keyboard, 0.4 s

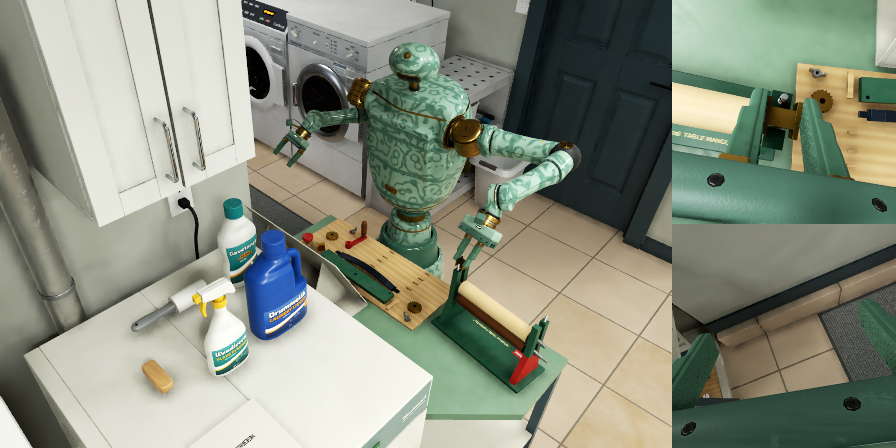R -217 1224 2039, -64 65 -42, -55 0 84, 110. L 374 1045 1183, -47 80 -37, -62 -1 78, 26. Base. Camera 2098, 1 61 79, 100 -1 0

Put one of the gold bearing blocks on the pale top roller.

L> f7 x10
